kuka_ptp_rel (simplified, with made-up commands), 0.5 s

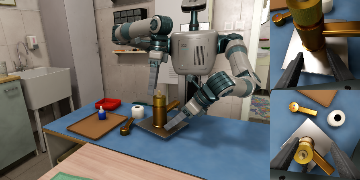R joints 105 20 -95 76 -83 100 139, 693 -138 168, 2 -16 -99, -100 -10 0, 78. L joints 66 5 -40 52 -98 93 -69, 730 -53 32, -17 -67 -73, -97 25 0, 57. Torso joints 601. Base. Camera 1423 53 400, -90 -33 -30, -33 94 -6

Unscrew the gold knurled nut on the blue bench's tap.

R: PTP_REL {A1 -3.13, A2 0.33, A3 1.19, A4 -2.11, A5 1.21, A6 -5.97, A7 19.23}
L: PTP_REL {A1 -0.02, A2 0.03, A3 0.01, A4 0.09, A5 0.00, A6 0.01, A7 0.04}
L: GRIP(57.6)
